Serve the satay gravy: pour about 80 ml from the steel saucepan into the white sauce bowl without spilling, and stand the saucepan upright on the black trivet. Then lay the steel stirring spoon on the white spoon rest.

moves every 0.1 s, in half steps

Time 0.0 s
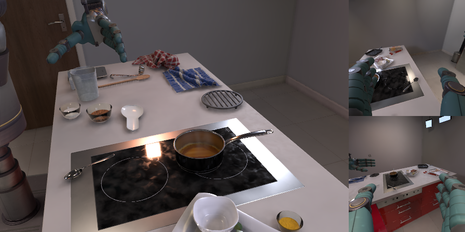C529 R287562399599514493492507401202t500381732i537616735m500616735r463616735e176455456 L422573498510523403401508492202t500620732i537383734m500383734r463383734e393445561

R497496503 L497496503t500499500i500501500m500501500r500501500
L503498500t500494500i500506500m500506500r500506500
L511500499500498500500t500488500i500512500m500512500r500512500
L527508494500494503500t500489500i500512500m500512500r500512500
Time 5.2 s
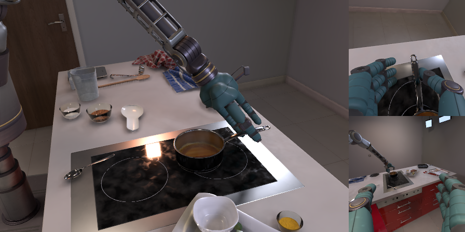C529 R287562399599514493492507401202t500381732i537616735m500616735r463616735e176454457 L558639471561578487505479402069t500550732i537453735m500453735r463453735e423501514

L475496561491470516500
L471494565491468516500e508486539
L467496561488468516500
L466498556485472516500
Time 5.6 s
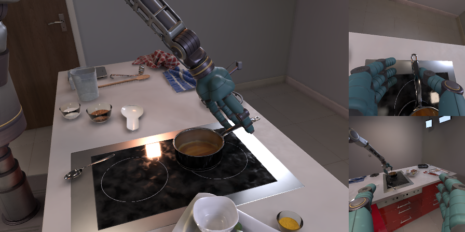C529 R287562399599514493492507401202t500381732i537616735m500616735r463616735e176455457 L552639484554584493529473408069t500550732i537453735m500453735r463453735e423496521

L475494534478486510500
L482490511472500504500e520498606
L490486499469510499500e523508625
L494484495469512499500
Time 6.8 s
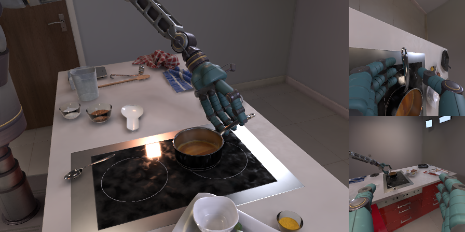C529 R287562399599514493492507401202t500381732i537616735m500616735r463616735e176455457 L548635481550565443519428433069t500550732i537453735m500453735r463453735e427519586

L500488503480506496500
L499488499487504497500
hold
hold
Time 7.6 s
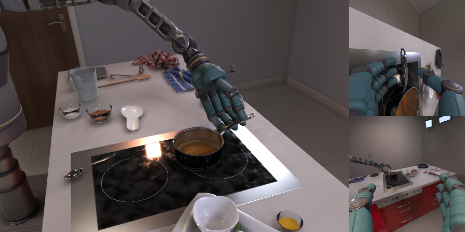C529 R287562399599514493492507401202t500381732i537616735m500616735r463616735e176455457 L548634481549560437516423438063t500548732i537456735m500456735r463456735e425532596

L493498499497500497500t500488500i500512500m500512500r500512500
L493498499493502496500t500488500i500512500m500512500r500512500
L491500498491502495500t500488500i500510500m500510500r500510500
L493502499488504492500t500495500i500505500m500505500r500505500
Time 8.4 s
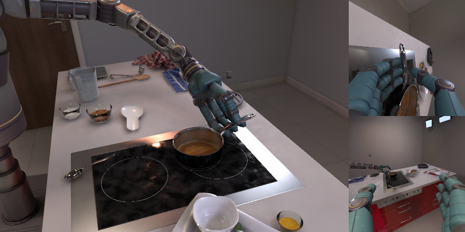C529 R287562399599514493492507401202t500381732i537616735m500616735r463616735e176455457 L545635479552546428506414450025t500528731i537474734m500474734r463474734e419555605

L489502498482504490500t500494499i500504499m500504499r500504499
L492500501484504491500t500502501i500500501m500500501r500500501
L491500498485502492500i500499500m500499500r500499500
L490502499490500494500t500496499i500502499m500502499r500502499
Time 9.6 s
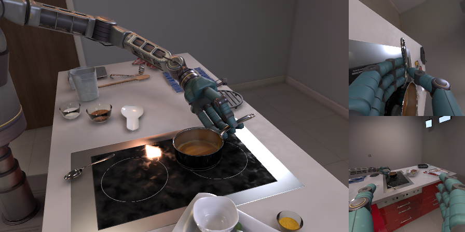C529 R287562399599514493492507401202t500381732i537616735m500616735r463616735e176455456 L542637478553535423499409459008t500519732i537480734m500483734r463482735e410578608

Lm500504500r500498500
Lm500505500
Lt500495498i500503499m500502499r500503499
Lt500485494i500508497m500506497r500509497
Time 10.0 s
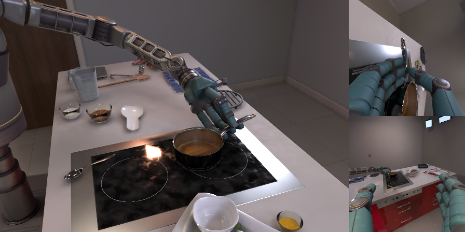C529 R287562399599514493492507401202t500381732i537616735m500616735r463616735e176455457 L542638478553535423499409459005t500519731i537481734m500485735r463482734e410578608

Lt500477490i500512496m500510495r500513496
Lt500479491i500511496m500512495r500512496
Lt500480491
Li500511496m500512495
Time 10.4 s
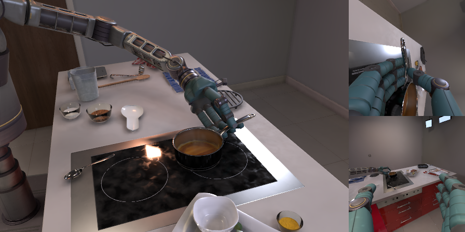C529 R287562399599514493492507401202t500381732i537616735m500616735r463616735e176455457 L542637478553535423499409459001t500515730i537483733m500486734r463484734e410578608

hold
hold
hold
hold
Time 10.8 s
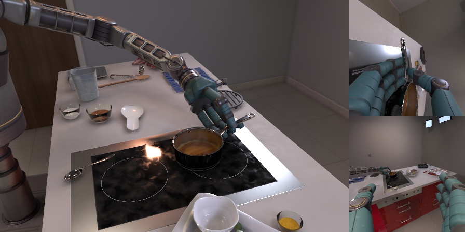C529 R287562399599514493492507401202t500381732i537616735m500616735r463616735e176455457 L542637478553535423499409459001t500515730i537483733m500486734r463484734e410579608

L497492503
L495490503
L495488503e503496500
Le503498497
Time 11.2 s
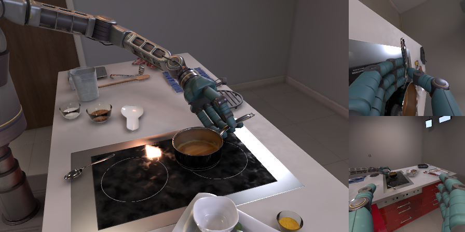C529 R287562399599514493492507401202t500381732i537616735m500616735r463616735e176455457 L542637478553535423499409459001t500515730i537483733m500486734r463484734e409578609

L499492501
hold
hold
L499488501497502500500e501504496
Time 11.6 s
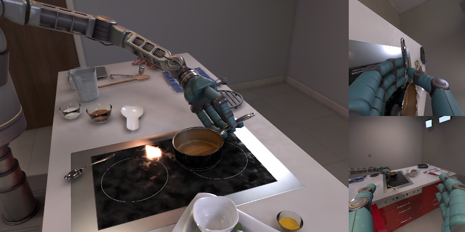C529 R287562399599514493492507401202t500381732i537616735m500616735r463616735e176455456 L542637478553535423499409459001t500515730i537483733m500486734r463484734e410578609

L499482501494502500500e500510494
L499478501490504502500e491534489
L500476500485504502500i500509497r500513495e480560480
L501474501476508503500i500507497r500515494e475584465
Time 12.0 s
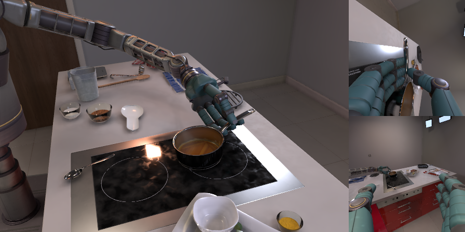C529 R287562399599514493492507401202t500381732i537616735m500616735r463616735e176455457 L542634478550531419499407464001t500515730i537486732m500486734r463481735e408583607

L501472501469508505500
L501464501466508505500i500503499r500520492
L503448497469506505500i500501500r500523490
L505422486478504504500
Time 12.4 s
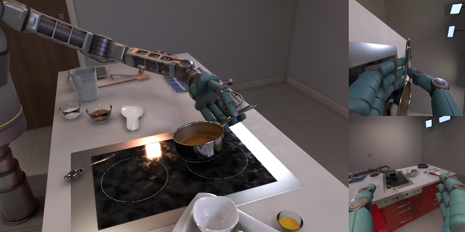C529 R287562399599514493492507401202t500381732i537616735m500616735r463616735e176455457 L543626477544514411498401484001t500515730i537488732m500486734r463478736e404597599

L511400472489502503500
L521396449496502502500
L529412432501500499500
L532434416505500491500e549454442
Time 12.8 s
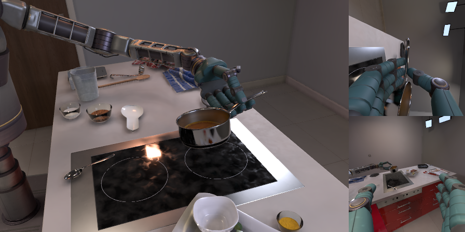C529 R287562399599514493492507401202t500381732i537616735m500616735r463616735e176455457 L548609465542513410495401484001t500515730i537488732m500486734r463478735e411589594

L529444408508500485500e546462434
L521446404510500480500e540468431
L514446406511498475500e535470437
L510446407513498474500
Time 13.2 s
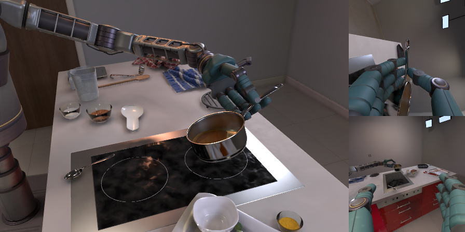C529 R287562399599514493492507401202t500381732i537616735m500616735r463616735e176455457 L553601448543513411480405476001t500515730i537488732m500486734r463478735e420582582

L507450410513500474500
L507454407514500472500
L507456405514500472500
L510460402513498477500
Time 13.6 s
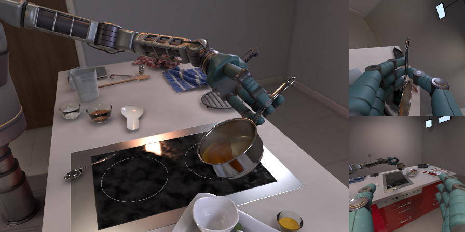C529 R287562399599514493492507401202t500381732i537616735m500616735r463616735e176455457 L556592426545514412457416466001t500515730i537487732m500486734r463478735e425577568

L511466403509498481500t500482492r500523490
L515472417506498487500
L516482434504498493500
L515486459
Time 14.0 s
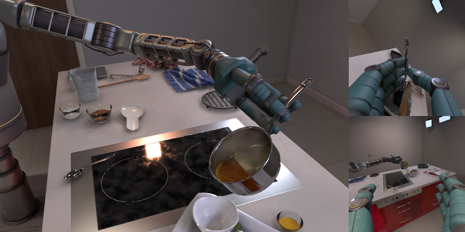C529 R287562399599514493492507401202t500381732i537616735m500616735r463616735e176454457 L560588410546514412449423462001t500515730i537487732m500486734r463479735e427573550

L510490477500498500500
L505492494
L500492500
hold
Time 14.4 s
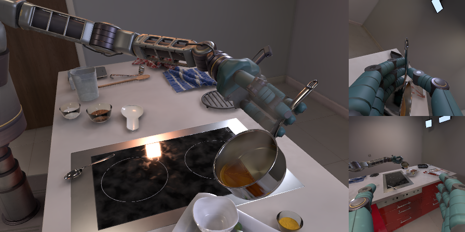C529 R287562399599514493492507401202t500381732i537616735m500616735r463616735e176454457 L561588407546514412448424461001t500515730i537487732m500486734r463479734e428572544

L496492502498498506500
L496492504
hold
L496490504
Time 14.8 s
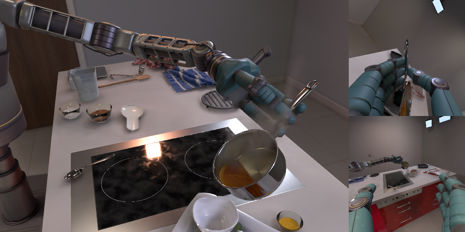C529 R287562399599514493492507401202t500381732i537616735m500616735r463616735e176454457 L561588407547514413450423461001t500515730i537487732m500486734r463479734e428572545

L496490502500498503500i500502500r500523491
L493488499503496500500e505484507
L487484497508492494500e511468523
L481482494512488492500
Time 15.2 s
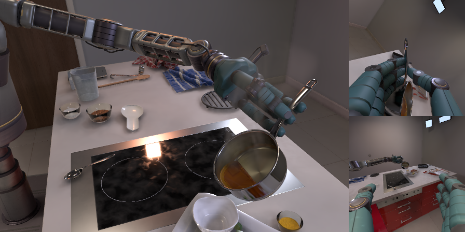C529 R287562399599514493492507401202t500381732i537616735m500616735r463616735e176455457 L561588406551516416448427455001t500515730i537486733m500486734r463480734e429569548

L478484491514488491500
L478486491514492494500
L481490494514494494500
L481488494512496492500
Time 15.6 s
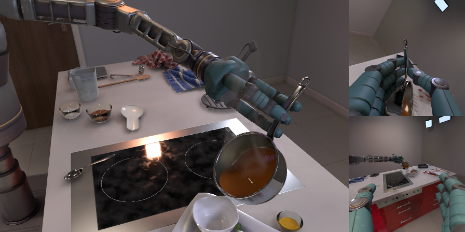C529 R287562399599514493492507401202t500381732i537616735m500616735r463616735e176455457 L558587404559518421446436445001t500515730i537486733m500486734r463481734e433551554

L478488494514496491500
L476486494513498488500
L476480494512498487500e499414467
L474482493512500487500e497442473
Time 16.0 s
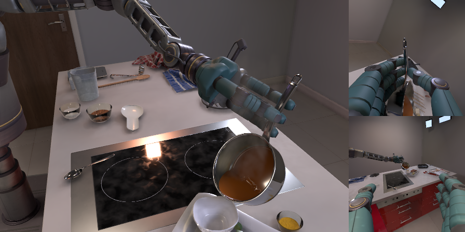C529 R287562399599514493492507401202t500381732i537616735m500616735r463616735e176455457 L554585402563517424441447439001t500515730i537485734m500486734r463482734e434530550

L475482492511500488500
L478484491508500491500
L480484493507500493500
L481486494507500493500i500505498
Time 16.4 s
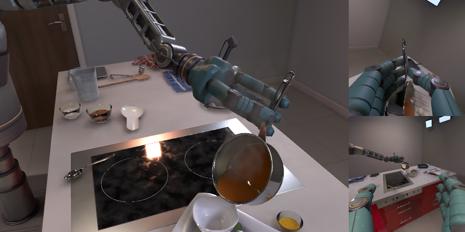C529 R287562399599514493492507401202t500381732i537616735m500616735r463616735e176455457 L550584401564516425437457436000t500515730i537485734m500486734r463483734e433521547

L484486494504500493500
L486488495502502494500
L486490498504500496500
L487488499504500496500
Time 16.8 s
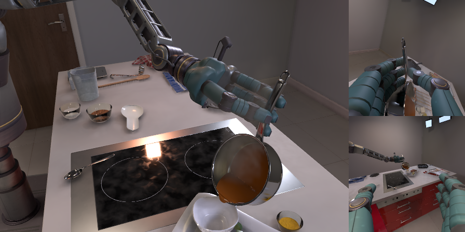C529 R287562399599514493492507401202t500381732i537616735m500616735r463616735e176455457 L548583399565515425434462435000t500515730i537485734m500486734r463483734e432518544

L484486497502500494500
L484488497502500494500
L486488495504500493500
L487488497504500493500
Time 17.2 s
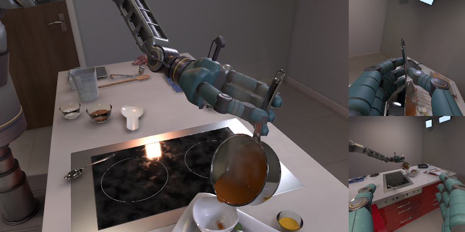C529 R287562399599514493492507401202t500381732i537616735m500616735r463616735e176455457 L546582398566514426432468434000t500515730i537484734m500486734r463484734e432515542

L489490498504500496500
L486490498504500496500
L484488497502500494500e501504493
L484488497504500493500e502506491
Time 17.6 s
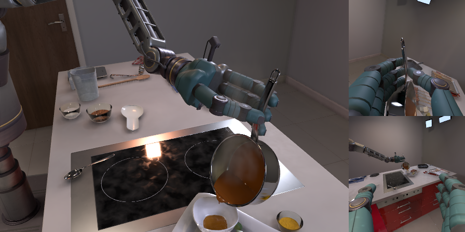C529 R287562399599514493492507401202t500381732i537616735m500616735r463616735e176454457 L544582397566513426431472433000t500515730i537484734m500486734r463484734e431513541

L486488498504500493500e502504486
L486490495502502494500i500508497r500517492e499500483
L484490497502500494500e500502482
L486488498504500493500e499498483
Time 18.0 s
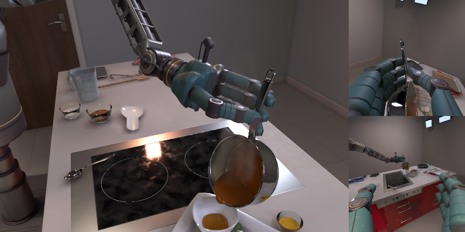C529 R287562399599514493492507401202t500381732i537616735m500616735r463616735e176454457 L541581396567511427429479432000t500515730i537484734m500486734r463485733e431512540

L484490497504500493500e499500483
L484488497504500493500
L483492495502500494500
L483490495502500494500
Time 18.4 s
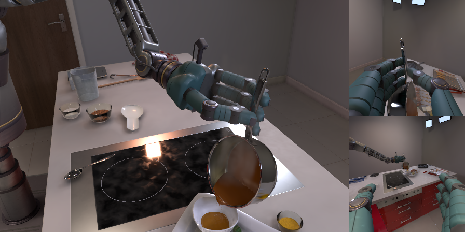C529 R287562399599514493492507401202t500381732i537616735m500616735r463616735e176454457 L539581395567509427428484432000t500515730i537483734m500486734r463485733e431510538

L486492495504500493500
L487490497504500493500
L486490498504500493500
L484490497504500493500
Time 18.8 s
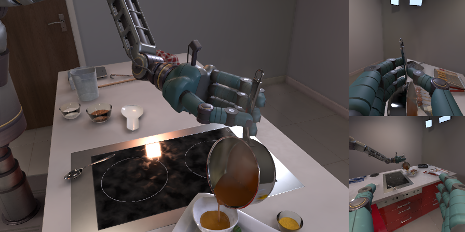C529 R287562399599514493492507401202t500381732i537616735m500616735r463616735e176454457 L537581394568508427428489432000t500515730i537483734m500486734r463485733e430509536

L483490495504500493500
L483490495504500493500
L484492497504500493500
L484492497504500493500t500483492i500510496m500511496r500515493
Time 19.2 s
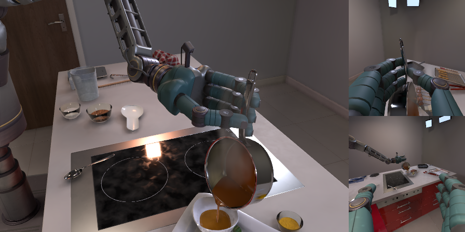C529 R287562399599514493492507401202t500381732i537616735m500616735r463616735e176454457 L534580392568507427427495431000t500515730i537483734m500486734r463486733e429507534

L486492495502500491500
L486492495504500493500e502512491
L487494497502500494500e502512491
L490492499501500496500
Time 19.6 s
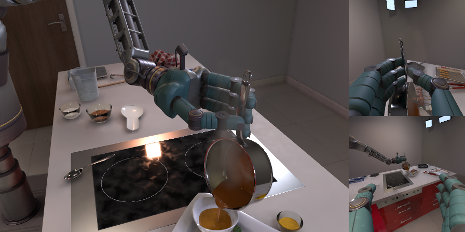C529 R287562399599514493492507401202t500381732i537616735m500616735r463616735e176454457 L532580391569505428427501431000t500515730i537483734m500486734r463486733e429508533

hold
hold
hold
hold
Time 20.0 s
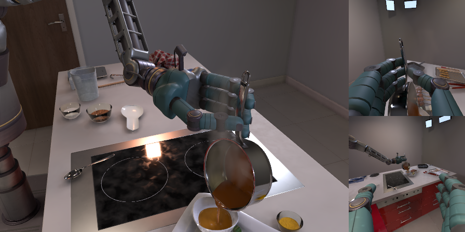C529 R287562399599514493492507401202t500381732i537616735m500616735r463616735e176454457 L531580390569505427427501431000t500515730i537483734m500486734r463486732e429508532

L497490503501500499500
L499490504
L500492506499500501500
L508494509496500507500i500511495r500514494
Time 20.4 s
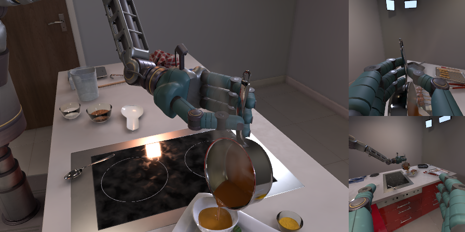C529 R287562399599514493492507401202t500381732i537616735m500616735r463616735e176454457 L532580391569505427427500431000t500515730i537483734m500486734r463486732e429507533

L519494514494500513500
L529492518491500519500
L538492523487502523500
L544494526486502528500e512534532
